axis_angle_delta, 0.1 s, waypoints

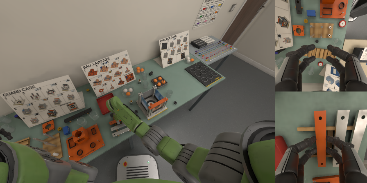R 424 116 22, 0 -1 -100, -95 -32 0, 21, tips 19 -19 146, 18 19 147, -18 19 147, -18 -18 147. L 232 617 284, 0 -1 -100, -89 -46 0, 30, tips 18 23 146, 18 -23 147, -18 -23 147, -18 23 146. Base. Camera 105 -2 836, 58 -4 -81, -6 -100 0

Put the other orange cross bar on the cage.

right position: 0.0 0.0 0.1; gripper: 0.5; thumb: 0.0 2.4 -1.2; index: 0.0 -3.5 -1.9; middle: 0.0 -3.5 -1.9; ring: 0.0 3.4 -1.9
left position: 0.0 0.1 0.0; rotation: 0.67 0.25 -0.70 0.6; gripper: 3.1; thumb: 0.0 -0.1 0.0; index: 0.0 0.0 0.0; middle: 0.0 0.1 0.0; ring: 0.0 0.0 0.0
base: 0.0 0.0 0.0
